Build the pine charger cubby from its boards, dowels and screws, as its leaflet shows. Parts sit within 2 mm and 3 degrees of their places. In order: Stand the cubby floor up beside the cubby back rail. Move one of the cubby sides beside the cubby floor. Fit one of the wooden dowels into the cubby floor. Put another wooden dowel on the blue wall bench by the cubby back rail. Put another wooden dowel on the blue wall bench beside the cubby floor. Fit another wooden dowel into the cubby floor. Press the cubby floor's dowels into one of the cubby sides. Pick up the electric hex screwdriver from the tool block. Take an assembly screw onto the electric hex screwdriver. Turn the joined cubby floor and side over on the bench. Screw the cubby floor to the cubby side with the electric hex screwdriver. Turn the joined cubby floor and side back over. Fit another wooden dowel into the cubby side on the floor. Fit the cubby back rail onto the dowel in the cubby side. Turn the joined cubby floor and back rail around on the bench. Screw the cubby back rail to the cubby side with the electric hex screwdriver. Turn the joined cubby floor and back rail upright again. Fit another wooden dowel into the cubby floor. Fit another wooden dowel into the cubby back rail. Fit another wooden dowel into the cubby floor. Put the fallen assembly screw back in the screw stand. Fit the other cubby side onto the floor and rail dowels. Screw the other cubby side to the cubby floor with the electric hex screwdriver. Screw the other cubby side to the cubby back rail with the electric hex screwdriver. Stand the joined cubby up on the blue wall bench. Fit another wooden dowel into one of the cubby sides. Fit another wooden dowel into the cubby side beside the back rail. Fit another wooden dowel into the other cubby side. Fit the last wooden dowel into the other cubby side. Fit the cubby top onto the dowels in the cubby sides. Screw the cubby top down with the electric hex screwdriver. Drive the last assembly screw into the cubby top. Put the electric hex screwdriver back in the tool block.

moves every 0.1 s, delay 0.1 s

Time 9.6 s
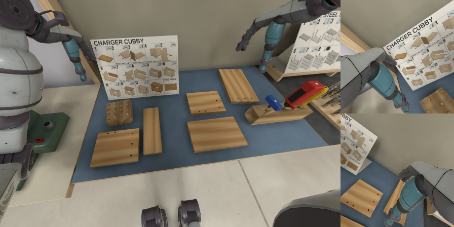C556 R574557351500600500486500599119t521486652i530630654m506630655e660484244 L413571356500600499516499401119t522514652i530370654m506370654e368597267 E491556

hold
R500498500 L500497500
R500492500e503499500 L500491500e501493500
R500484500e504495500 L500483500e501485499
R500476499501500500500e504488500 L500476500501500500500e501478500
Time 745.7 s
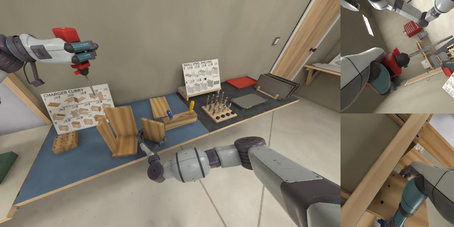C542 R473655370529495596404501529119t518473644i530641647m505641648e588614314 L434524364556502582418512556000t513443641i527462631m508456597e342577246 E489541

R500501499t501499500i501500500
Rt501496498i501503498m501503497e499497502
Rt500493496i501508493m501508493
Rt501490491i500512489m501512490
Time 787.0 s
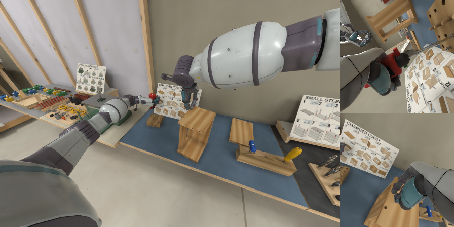C537 R527587383500600501558499582000t519550648i533559653m505562653e590498282 L477619462574502567433511574000t513443641i527462631m508456597e398598339 E533536

Rt504517493i499489494m501494497 L500484499
Rt505510496i504491496m501496498 L500481500
Rt504503499i503496499m501498500 L500480500
Rt500494501i498506503m500500501 L500480500
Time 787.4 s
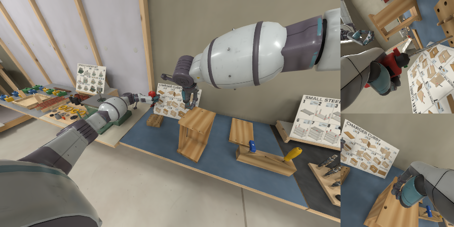C537 R527587383500600501558499582000t519557646i535555651m504562653e590498282 L476613462574501567434512574000t513443641i527462631m508456597e396597339 E533536

Rt500487503i498509504m500502501 L500482499
Rt500487504i500508504m500503501 L499483499
L500484500
Rt501505499i499495498m500498499 L500489500
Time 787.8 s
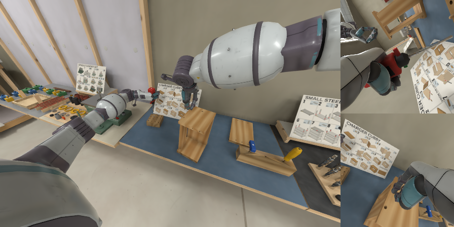C537 R527587383500600501558499582000t519547649i533564655m505564655e590498282 L477605462574501567434512574000t513443641i527462631m508456597e393594339 E533536

Rt504523492i498483492m501492496
Rt506535484i497477487m502487492
Rt505528487i497483490m502490494
Rt504517492i498490494m501494496
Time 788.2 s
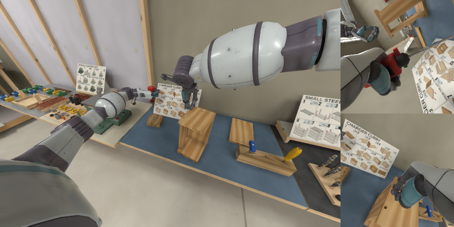C537 R527587383500600501558499582000t519555647i533556652m505561653e590498282 L477603462574501567434512574000t513443641i527462631m508456597e392593339 E533536

Rt505509496i503492496m501496498 L500508500
Rt503502499i502497499m500498499 L500519500
Rt500494502i498506503m500500501 L500528500
Rt499488504i499509505m500502502 L500528500
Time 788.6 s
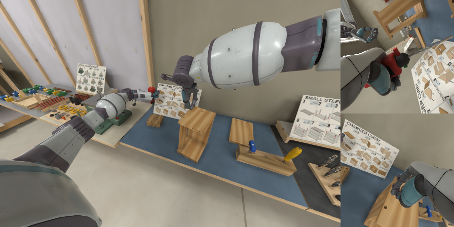C537 R527587383500600501558499582000t519557646i534556651m505563653e590498282 L477606462575501567434512574000t513443641i527462631m508456597e394595340 E533536

Rt500487504i500508504m500502502 L500523500
Ri500505502m500502501 L501517500
Rt501505499i499495498m500498499 L500509500
Rt504523492i498483492m501492495 L500503499
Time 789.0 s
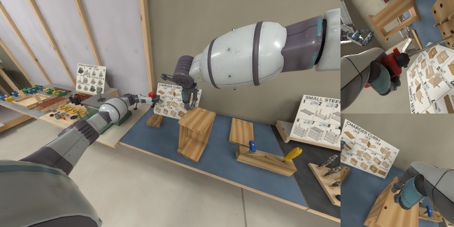C537 R527587383500600501558499582000t518544650i533566656m505565655e590498282 L477616462575501567434512574000t513443641i527462631m508456597e397598339 E533536

Rt506535485i498478488m502487493
Rt505529486i497484490m501490494
Rt504517492i498490494m501493496
Rt505510495i504492496m501495497 L500500500
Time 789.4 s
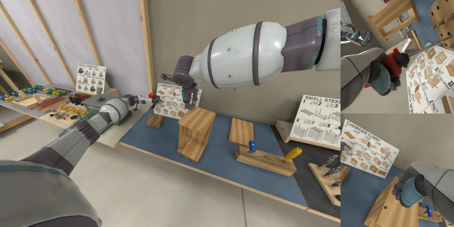C537 R527587383500600501558499582000t516555647i528558653m504562653e590498282 L477617462574501567434512574000t513443641i527462631m508456597e398598339 E533536

Rt504502498i503497499m502498499 L500501500499500501500
Rt501494501i498506503m501501500 L501502500
Rt500488504i499510505m500503502
Rt500487504 L500501500
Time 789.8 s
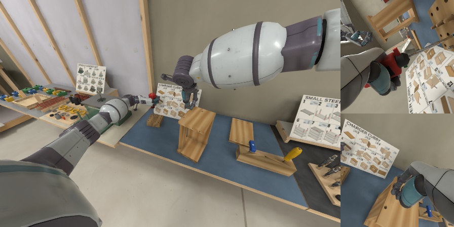C537 R527587383500600501558499582000t518555646i533557652m505562653e590498282 L477618462574501567434512574000t513443641i527462631m508456597e398598339 E533536

Ri500505502 L500502500
Rt501505499i499494498m501497499 L500503499
Rt504523492i498484492m501492495 L500503499
Rt506535485i497476487m502488493 L500504500
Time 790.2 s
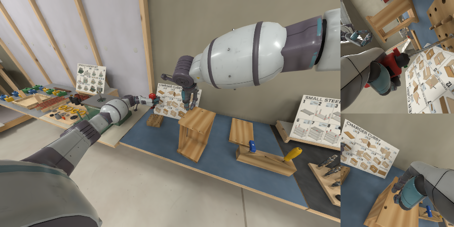C537 R527587383500600501558499582000t518545650i533564655m505565655e590498282 L477619462574501567434512574000t513443641i527462631m508456597e398599340 E533536

Rt505528487i497483490 L500506500
Rt504517492i498489494m501494496
Rt505509496i503491496m501495498
Rt504502498i503496498m500498499
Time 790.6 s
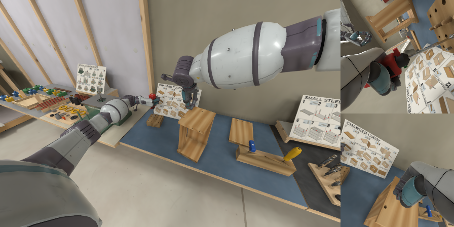C537 R527587383500600501558499582000t516556647i529559653m505563653e589498283 L477619463574503567433512574000t513443641i527462631m508456597e398599340 E533536

Rt500494502i498506503m500500501
Rt500488503i499509504m500502501
Rt500487504i500508504m500503502
Rm500502501 L500502500
